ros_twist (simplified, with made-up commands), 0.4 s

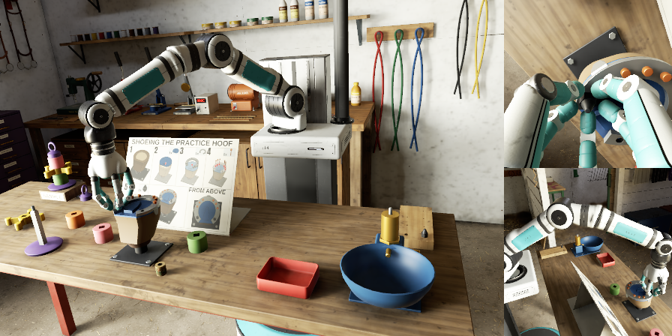R 652 -329 164, -1 0 -100, -8 100 0, 23, tips 0 -20 146, 19 -6 146, 12 16 147, -11 16 147, -18 -6 146. Base. Camera 1463 436 596, -87 -37 -33, -36 93 -9

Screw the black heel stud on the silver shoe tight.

twist: {linear: {x: 0.000, y: 0.001, z: 0.000}, angular: {x: 0.00, y: 0.00, z: 0.12}}
gripper: {position: 0.021}
thumb: {thumb_x: 0.000, thumb_y: 0.000, thumb_z: 0.000}
index: {index_x: -0.004, index_y: 0.002, index_z: 0.001}
middle: {middle_x: -0.003, middle_y: -0.003, middle_z: 0.000}
ring: {ring_x: 0.002, ring_y: -0.005, ring_z: 0.000}
little: {little_x: 0.000, little_y: 0.000, little_z: 0.000}
cmd_vel: {linear: {x: 0.000, y: 0.000}, angular: {z: 0.000}}
